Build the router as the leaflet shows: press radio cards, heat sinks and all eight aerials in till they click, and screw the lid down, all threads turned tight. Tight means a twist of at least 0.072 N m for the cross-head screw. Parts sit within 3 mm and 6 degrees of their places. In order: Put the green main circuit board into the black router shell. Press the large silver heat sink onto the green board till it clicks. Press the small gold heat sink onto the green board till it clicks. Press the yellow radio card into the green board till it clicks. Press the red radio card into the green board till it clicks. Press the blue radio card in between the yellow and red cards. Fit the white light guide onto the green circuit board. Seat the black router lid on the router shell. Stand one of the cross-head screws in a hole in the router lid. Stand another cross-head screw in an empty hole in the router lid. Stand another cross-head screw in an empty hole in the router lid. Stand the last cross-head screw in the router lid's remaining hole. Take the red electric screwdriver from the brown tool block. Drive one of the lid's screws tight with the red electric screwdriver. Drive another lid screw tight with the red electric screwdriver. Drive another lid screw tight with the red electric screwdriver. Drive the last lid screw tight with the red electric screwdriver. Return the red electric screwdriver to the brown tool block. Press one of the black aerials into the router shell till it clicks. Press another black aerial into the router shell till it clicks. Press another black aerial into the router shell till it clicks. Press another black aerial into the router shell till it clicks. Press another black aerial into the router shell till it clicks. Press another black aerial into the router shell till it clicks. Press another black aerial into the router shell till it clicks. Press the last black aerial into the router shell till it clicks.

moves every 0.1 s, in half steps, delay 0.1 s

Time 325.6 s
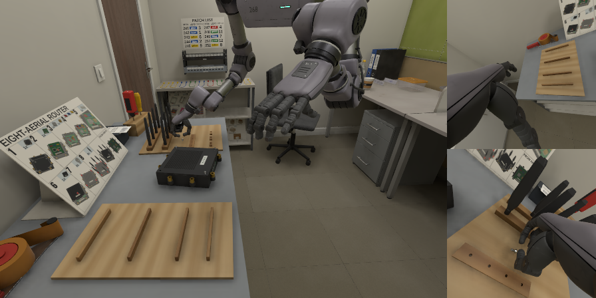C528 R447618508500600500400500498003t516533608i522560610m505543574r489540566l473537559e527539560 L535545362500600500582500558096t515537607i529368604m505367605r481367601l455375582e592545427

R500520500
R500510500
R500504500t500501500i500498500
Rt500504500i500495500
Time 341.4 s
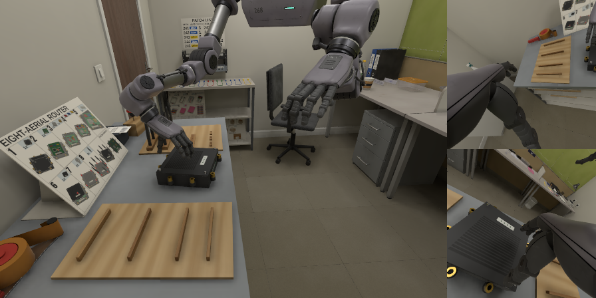C528 R457593429500600499598500480096t515488623i526605624m505606625r484606622l460602603e482529491 L554545380500600500576500565096t515537607i529368604m505367605r481367601l455375582e605545450

R435484551490534506500i500496501m500495500r500496500l501497502 Li499505505m500505505
R415478558483552509500t500505501i500495501m500495500r500496500l501495503 Lt500496503i499504505m500505505r500504504l501504505
R405474568482566513500t500504500i500497500l501494503 Lt500495503i499506504m500506504r501505505l501505505
R404470575480576516500i500499499m500495500r500495500l501494503 Lt500496504i499507505m500506504r501505504l501505505
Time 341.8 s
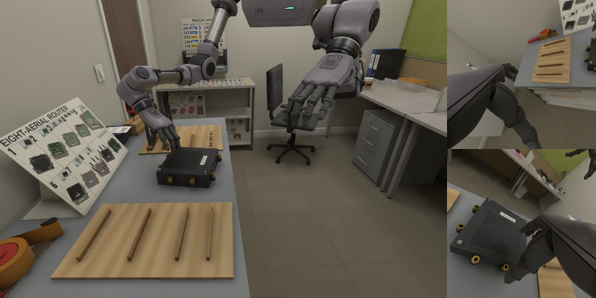C528 R441589440493599491587502451089t515495625i525597627m505600625r484601622l461599605e476539514 L553545380500600500576500565096t515534610i528374611m505373612r482372607l456381589e605545450

R411466578481580522500t499503499i500498498m500495500r500496500l501497501 Lt500497504i499507505m500506504r501506504l501505504
R419462581484580525500t499503500i500497498m500494500r500495500l501497501 Lt500496505m500504504r501506504l501504504
R425458586487582527500t500504500i501506498m500495500r500496500l501496502 Lt500495504i499504504m500504504r501505504l501504504
R430458589492580530500t500505500i501511499m500495500r500496500l501497501 Lt500495503i499505504m500505504r500504503l501504504
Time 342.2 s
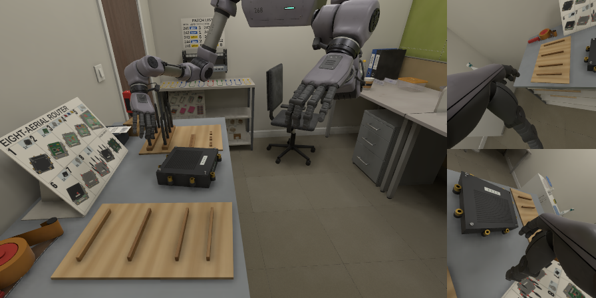C528 R421581458470595491543504410079t515499624i525592626m505594625r485596622l463591608e475542546 L553545380500600500576500565096t515529615i527381616m505379617r482380613l458386595e605545450

R433456591497580530500i501510499m500495500r500496500 Li499506504m500506504r500504503l501505503
R438454591501580530500t500501500i500501500m500499500l500501500 Lt500497501i499508505m500506504r501505503l501505503
R439454594506580531500t500504501i499493501m500499500r500497500l500501500 Li499507504m500506503r500505503l501505503
R443456594511578529500t500501500i500498500m500499500r500499500l500499500 Li499508504m500506503r500505503l501504503
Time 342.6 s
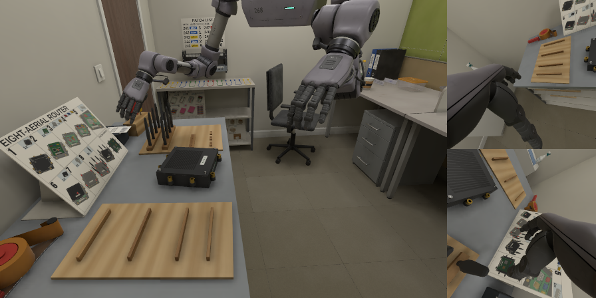C528 R406571479452586514483506402078t515503624i526602625m505590625r485591622l463590609e480542560 L553545380500600500576500565096t515523618i527388622m505386622r483385616l459393599e605545450

R443456599515578527500t500502500i500497500r500498500 Lt500498500i499508503m500506503r500504503l501503503
R443456599519578524500i500496499 Lt500496501i499506502r500504503l501503503
R441458602522578522500i499491500 Lt500496502i500504501m500505502r500504503l501504502
R441464602525576516500i500501500 Lt500496502i500504500m500505500r501506502l501505503
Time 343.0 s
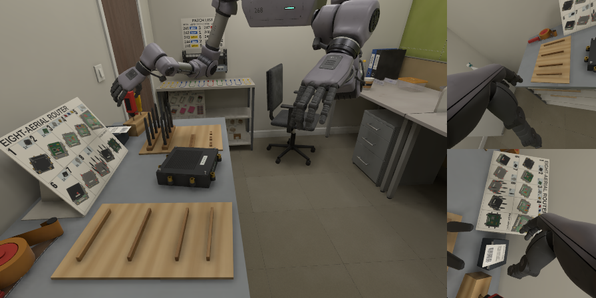C528 R394561502457574551430508429072t515505625i525595626m505589625r485589622l463588609e476540558 L553545380500600500576500565096t516520618i526397625m505393625r484390620l460397603e605545450

R439472606527576513500t500506500i500501501m500498500 Lt500495503i499505500m500505500r501506501l501504502
R438480607529576509500t500500499i500497500m500500499 Lt499495503i500505500m500505500r501506500l501504502
R440500604527568506500t500499500i500497500m500501500 Lt499495503i500505500m500506500r500505500
R445518591521556503500i500498499m500501500 Lt500495502i500505500m500506500r500505500l500502501
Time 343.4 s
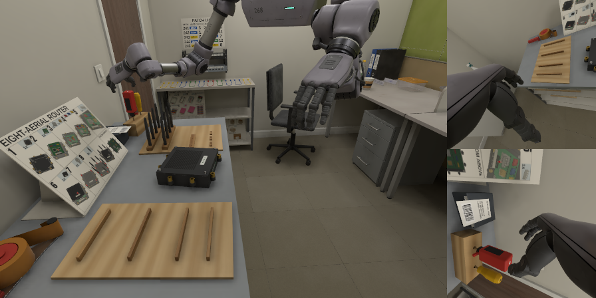C528 R382556526489560580403510479068t515508624i525592626m505588625r485589622l463588609e463535551 L553545380500600500576500565096t515515622i525404625m505399625r484398622l462404606e605545450

R462530564515536502500i500497499 Lt500494502i500505500m500505500r500505500l501503501
R475532537509518500500t500503500i500499500m500499500 Li500505500m500506500r500505500l501504502
R490522515504506500500t500506500m500498500 Li500505500m500505500r500505500l501503501
R497508505t500499500i500499500m500500501l500498501 Lt500495501i500505500m500505500r500505500l501503501
